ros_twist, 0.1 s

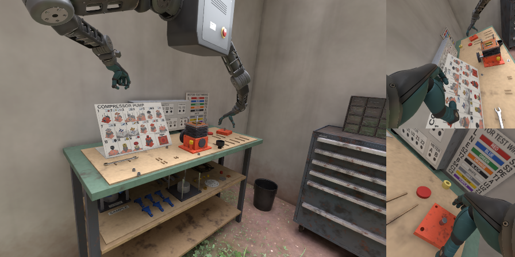R 98 -701 79, -1 0 -100, 100 -3 -1, 96, tips 15 -20 118, 21 115 119, 4 115 121, -13 115 116. L 341 160 361, -1 0 -100, -26 97 0, 30, tips 15 -16 107, 16 -78 108, 6 -44 74, -10 -40 66. Base. Camera -484 791 425, 51 -83 -24, -84 -53 6

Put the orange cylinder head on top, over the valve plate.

right_twist: {linear: {x: 0.012, y: 0.036, z: -0.068}, angular: {x: 0.00, y: 0.00, z: 0.00}}
right_gripper: {position: 0.096}
right_thumb: {thumb_x: 0.000, thumb_y: 0.000, thumb_z: 0.000}
right_index: {index_x: 0.000, index_y: 0.000, index_z: 0.000}
right_middle: {middle_x: 0.000, middle_y: 0.000, middle_z: 0.000}
right_ring: {ring_x: 0.000, ring_y: 0.000, ring_z: 0.000}
left_twist: {linear: {x: 0.000, y: 0.000, z: 0.000}, angular: {x: 0.00, y: 0.00, z: 0.00}}
left_gripper: {position: 0.030}
left_thumb: {thumb_x: 0.000, thumb_y: 0.000, thumb_z: 0.000}
left_index: {index_x: 0.000, index_y: 0.000, index_z: 0.000}
left_middle: {middle_x: 0.000, middle_y: 0.000, middle_z: 0.000}
left_ring: {ring_x: 0.000, ring_y: 0.000, ring_z: 0.000}
cmd_vel: {linear: {x: 0.000, y: 0.000}, angular: {z: 0.00}}
